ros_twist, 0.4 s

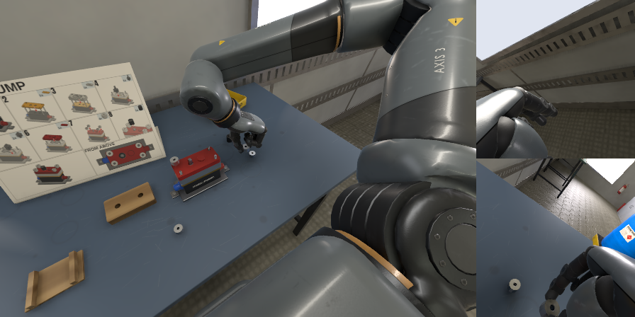R 414 -249 932, 0 1 -100, -14 -99 -1, 5, tips 15 32 123, 25 62 125, 6 44 65, -13 41 58. L 312 567 1011, 0 1 -100, -70 -71 -1, 96, tips 17 13 122, 29 -106 123, 6 -107 125, -18 -107 121. Base. Camera 117 -41 1284, 57 -35 -74, -52 -85 0

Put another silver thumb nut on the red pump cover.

right_twist: {linear: {x: 0.021, y: 0.084, z: 0.074}, angular: {x: 0.00, y: -0.01, z: 2.04}}
right_gripper: {position: 0.000}
right_thumb: {thumb_x: 0.000, thumb_y: 0.000, thumb_z: 0.000}
right_index: {index_x: 0.000, index_y: 0.000, index_z: 0.000}
right_middle: {middle_x: 0.000, middle_y: 0.001, middle_z: -0.004}
right_ring: {ring_x: 0.000, ring_y: 0.000, ring_z: 0.000}
left_twist: {linear: {x: 0.000, y: 0.000, z: 0.000}, angular: {x: 0.00, y: 0.00, z: 0.00}}
left_gripper: {position: 0.096}
left_thumb: {thumb_x: 0.000, thumb_y: 0.000, thumb_z: 0.000}
left_index: {index_x: 0.000, index_y: 0.000, index_z: 0.000}
left_middle: {middle_x: 0.000, middle_y: 0.000, middle_z: 0.000}
left_ring: {ring_x: 0.000, ring_y: 0.000, ring_z: 0.000}
cmd_vel: {linear: {x: 0.000, y: 0.000}, angular: {z: 0.000}}
